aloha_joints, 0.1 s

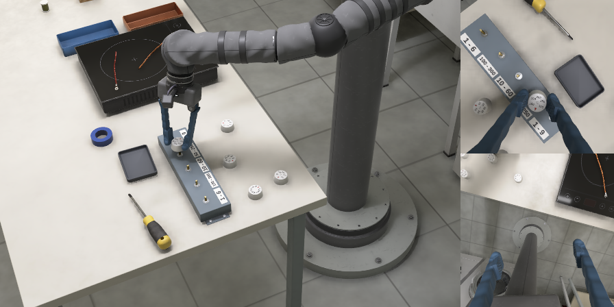R joints 115 34 -79 125 -100 120 -133, 327 -94 345, 0 0 -100, 11 -99 0, 124. L joints 83 -2 -90 46 -139 97 45, 705 -4 79, 24 10 -97, 41 -91 0, 33. Camera 1427 1086 1327, -45 -55 -71, -75 66 -4
[1.447, -0.034, -1.572, 0.807, -2.429, 1.690, 0.784, 0.26, 2.002, 0.602, -1.381, 2.184, -1.744, 2.103, -2.321, 1.00]

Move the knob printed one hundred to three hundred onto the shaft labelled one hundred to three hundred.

[1.446, -0.020, -1.571, 0.824, -2.424, 1.680, 0.757, 0.00, 2.002, 0.601, -1.381, 2.183, -1.744, 2.103, -2.322, 1.00]
